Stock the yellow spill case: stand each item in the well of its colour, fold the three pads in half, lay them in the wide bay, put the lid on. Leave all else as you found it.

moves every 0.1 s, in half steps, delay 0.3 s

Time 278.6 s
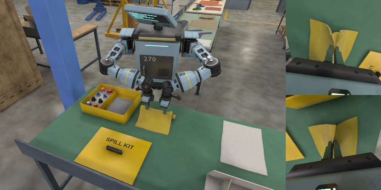C536 R506719514500600500538500592006e435646540 L537720501500600500462500408007e607637514

R505448508502508501500 L503448499501508498500
R506450509500510500500 L502452497500510500500e505468503
R508458510500512500500 L504458498500512500500
R509468512500516500500 L500466496500516500500
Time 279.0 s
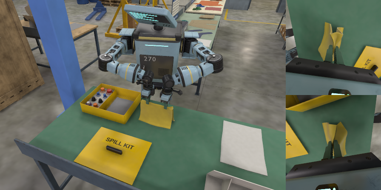C536 R507708515500600500542500591006e434639540 L538708501500600500458500409007e609631514

R511474513502518501500 L497474493500520500500
R509476512502520501500 L497478493501520498500
R509476512500520500500 L497478493499520497500
R511478513500520500500 L497478493498520499500
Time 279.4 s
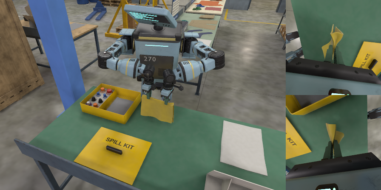C536 R508699517500600499549500587006e434635540 L538699500499600500451500413007e611625515

R513478513500520500500 L497476493500520500500
R513476513500520500500 L499476495500520500500
R513476513502520501500e509480496 L496478495500520500500
R513478513502520501500 L495478497500520500500
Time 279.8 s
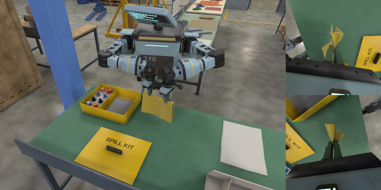C536 R510694520500600500561500579006e435632539 L537694499500600500439500421007e610623515

R513478513500520500500 L497478498500520500500
R513476513500520500500 L495476497500520500500
R514476511501518498500 L495478497500520500500
R515476509501520498500 L497478498500520500500
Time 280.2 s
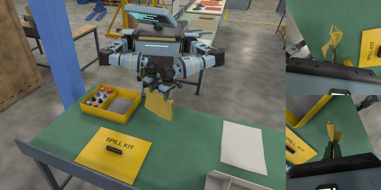C536 R513688523500600500574500568006e438629539 L536689498500600500427500432007e610621515

R514478511500520500500 L497478498500520500500
R514478511500520500500 L495476497500520500500
R515478509500520500500 L494476499500520500500
R515478509502518501500 L496478500500520500500
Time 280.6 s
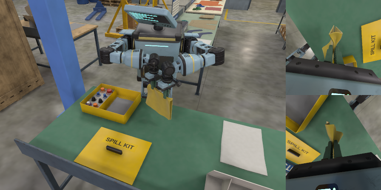C536 R516683526500600500583500556006e440626538 L536684497500600500417500444007e609619516

R514480508502518501500 L496482500500518500500
R512482507500516500500 L496484500500516500500
R510486506500512500500 L496486500500512500500
R507488504500508500500 L496488500500508500500
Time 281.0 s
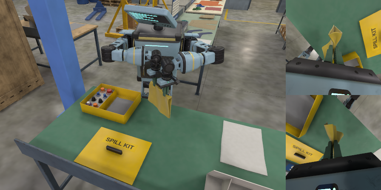C536 R520678528500600500590500544006e443623538 L534679497500600500410500456007e608618516

R503492502500506500500 L497492501500506500500
R502496501
R502500501500502500500
R500500500 L500500500500502500500
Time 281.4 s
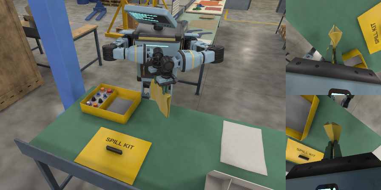C536 R522675529500600500593500536006e445621537 L534676497500600500407500464007e607617516

hold
hold
hold
B500500497
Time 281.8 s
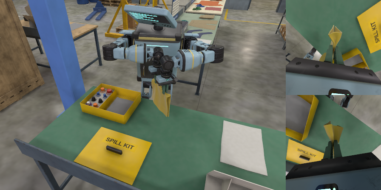C536 R522674529500600500594500534006e445620537 L533675497500600501406500466007e607616516

B500500488
B500500476
B500500464
B500500454
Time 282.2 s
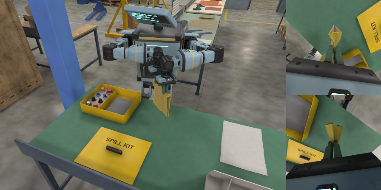C536 R522674529500600500594500533006e445620538 L533675497500600501406500467007e607616515

B500500444
B500500436
B500500430
B500500426
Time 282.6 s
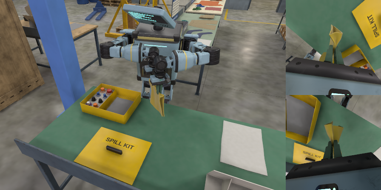C536 R514674530500600500597500524006e438620546 L522675497500600501403500476007e597616508

B500500423
B500500423
L500500500499500502500 B500500424
B500500427
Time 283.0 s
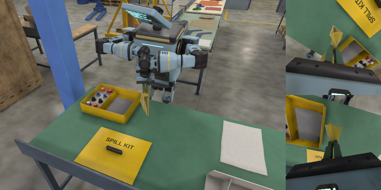C536 R498674535500600500600500503006e427621566 L499675501500600501400500497007e574616496

B500500432
B500500439
B500500447
B500500456
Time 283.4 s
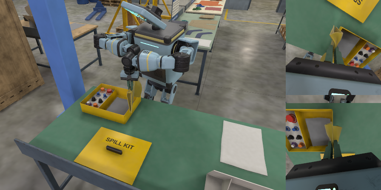C536 R483674543500600500599500483005e420621591 L477675509500600500401500517007e548616488

B500500468
B500500480
B500500491
hold
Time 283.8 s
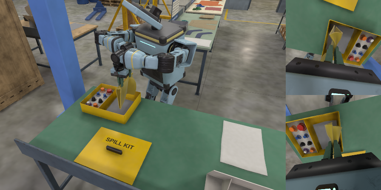C536 R471674553500600500593500464005e418621609 L459675521500600500406500535007e527616487

hold
hold
hold
hold
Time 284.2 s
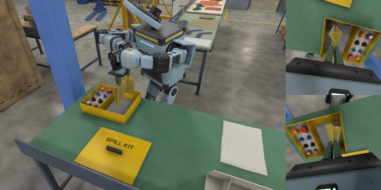C536 R469674555500600500592500461005e418621613 L455675523500600500408500539007e523616487

hold
hold
hold
hold
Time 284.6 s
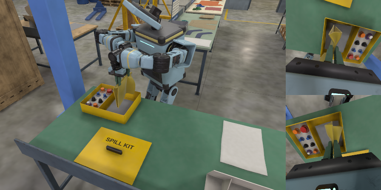C536 R469674555500600500592500461005e418620613 L456675523500600500408500539007e523616487

hold
hold
hold
hold
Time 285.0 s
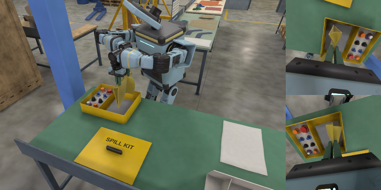C536 R469674555500600500592500461005e418620613 L456675523500600500408500539007e523616487

hold
hold
hold
hold
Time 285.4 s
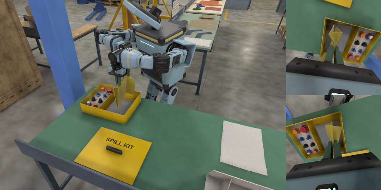C536 R469674555500600500592500461005e418620613 L456675523500600500408500539007e523616487

hold
hold
hold
hold
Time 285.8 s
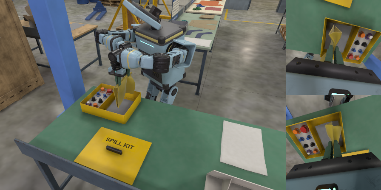C536 R469674555500600500592500461005e418620613 L456675523500600500408500539007e523616487

hold
hold
hold
hold
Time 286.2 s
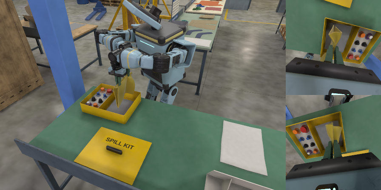C536 R469674555500600500592500461005e418620613 L456675523500600500408500539007e523616487

hold
hold
hold
hold
R503506499 L503506499
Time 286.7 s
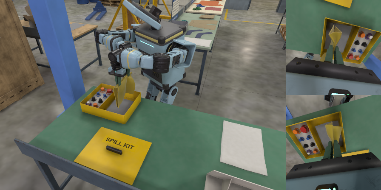C536 R469674555500600500592500461005e418620613 L456675523500600500408500539007e523616487

R503514499 L503514499
R505522499 L504522498
R507528497 L507528497
R508536498 L509536496
R511542497 L511542497
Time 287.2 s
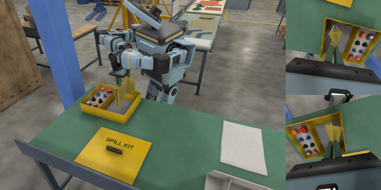C536 R470676555500600500592500461005e418621613 L456677523500600500408500539007e523617487

R514542497 L514542497
R518540494 L518540494
R519534493 L519536493
R521532492 L521532489
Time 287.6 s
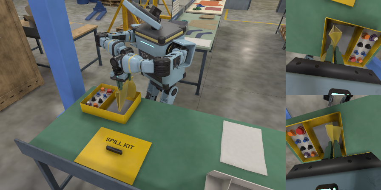C536 R472685554500600500592500461005e419626611 L458685523500600500408500539007e524621485

R522530490 L522528490
R525530489 L524530491
R521530492 L522532490
R516532493 L517532492
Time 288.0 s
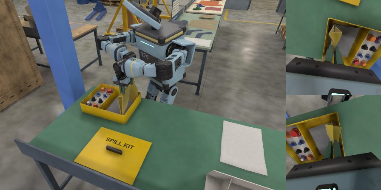C536 R475691553500600500592500461005e421630607 L462692521500600500408500539007e527625483

R501530498e502510497 L501530498
R487532506 L486530508
R477530512 L477530512
R476530513 L475530511
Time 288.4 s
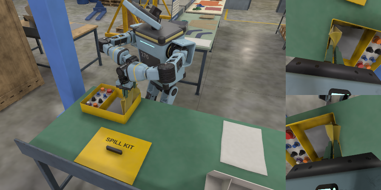C536 R480698551500600500592500461005e424634603 L466699519500600500408500539007e531628481

R475528511 L475528511
R477528512 L475528511e472510516
R474528512 L475528511
R474528512 L474528512
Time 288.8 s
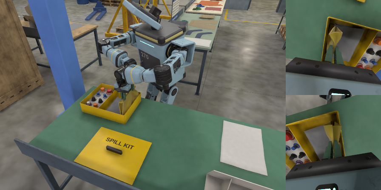C536 R475706553500600500592500461005e421637606 L462706521500600500408500539007e526632483

R474530512 L474530512
R474530512 L472530511
R471528513 L471528513
R469528512 L471528513
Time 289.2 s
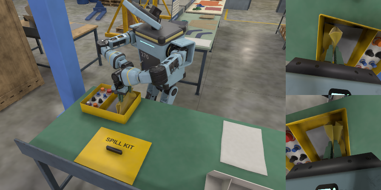C536 R470712555500600500592500461005e419640610 L456712524500600500408500539007e520635486

R468530514 L469530512
R471530513 L469530512
R471530513 L470530515
R470530515 L471528513
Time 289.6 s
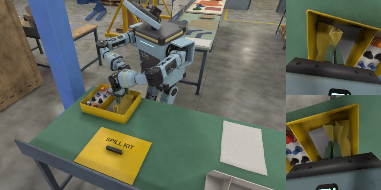C536 R464717557500600500592500461005e416643615 L451718526500600500408500539007e514639490

R470530515e491506518 L471528513
R471528513 L471528513
R471528513 L471530513
R472528511 L471528513
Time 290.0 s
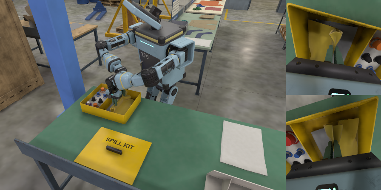C536 R457725560500600500592500461005e414647620 L443725529500600500408500539007e508644496

R475526511 L474526512
R478524510 L478524510
R480522509 L480522509
R480522509 L481520507
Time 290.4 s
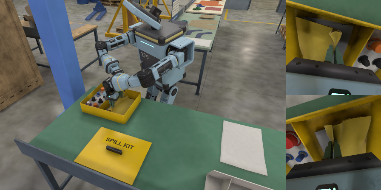C536 R451730563500600500592500461005e412649624 L438731531500600500408500539007e503649502

R483520508 L481518507
R486516508 L484516507
R487510506 L487512506
R488506504 L490506505
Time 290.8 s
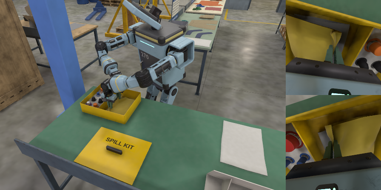C536 R446736565500600500592500461005e411651627 L433736533500600500408500539007e499653507

hold
L497500501
R500500500
hold
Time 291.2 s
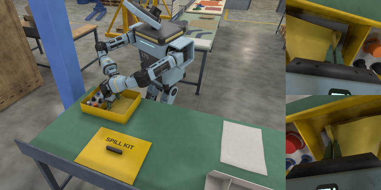C536 R444738566500600500592500461005e411652629 L430738535500600500408500539007e497655511

R500500500500500500516 L500500500500500500515
hold
hold
hold
hold
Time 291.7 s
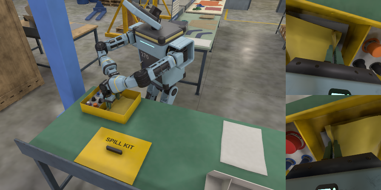C536 R444738566500600500592500461006e411652629 L430738535500600500408500539007e497655512

hold
hold
hold
R497500501
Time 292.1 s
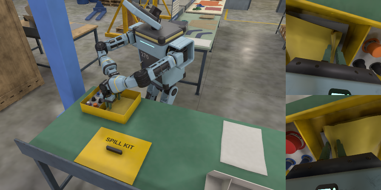C536 R444738566500600500592500461021e411652629 L430738535500600500408500539022e497655512

R491498504 L492498502
R484496507 L484496507
R483490508 L482490510
R483482508 L483482508
R488470504 L488468504
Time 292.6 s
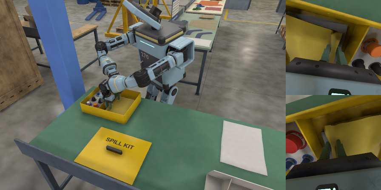C536 R443738566500600500592500461021e410652630 L429738534500600500408500539022e496655512

R495458501e492470505 L493458500
R501448498e495464501 L501450498
R507444497 L508446498
R517442492 L517440492
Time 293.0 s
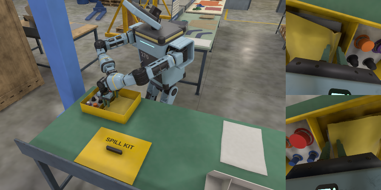C536 R439733568500600500592500461021e409649633 L425733536500600500408500539022e494653515

R529440487 L529440487
R535438484 L535438484
R535438484 L535440484
R532446486 L532448486
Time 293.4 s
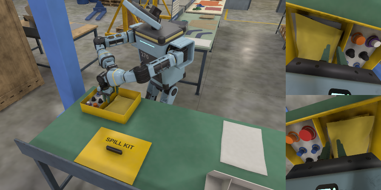C536 R441722567500600500592500461021e408642633 L427722536500600500408500539022e496646510

R525458489e507472481 L525458489e520466475
R517470492 L517470492
R511480493 L510480495
R505490496 L507490497
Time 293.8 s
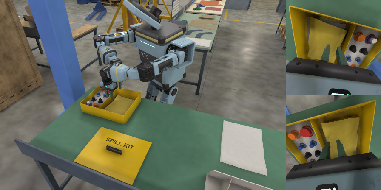C536 R449708564500600500592500461021e409636628 L435708532500600500408500539022e502638501

hold
hold
hold
hold
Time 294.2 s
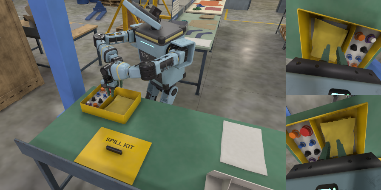C536 R451704563500600500592500461021e410633626 L438705531500600500408500539022e505634498

B500502502
B499505504
B498508506
R503500499 B498510507
B498512509
B498515511
